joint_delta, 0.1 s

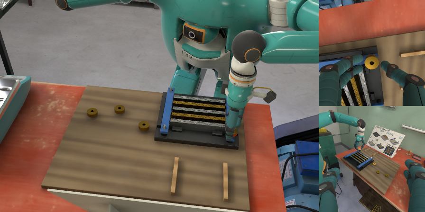R joints 21 67 95 143 -45 86 -88, 247 -266 317, 63 71 -32, 78 -58 23, 126, tips 0 -75 146, 12 74 147, -12 74 147. L joints 115 73 -73 110 -80 90 67, 491 190 73, 0 0 -100, 100 6 0, 35, tips 0 26 145, 12 -25 146, -12 -25 146. Torso joints 346. Base. Camera 1238 272 725, -73 -27 -63, -38 93 3

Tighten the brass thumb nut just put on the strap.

R500500500500500500500500 L503500495494506500769501t500500500i500501500m500499500 B500500500
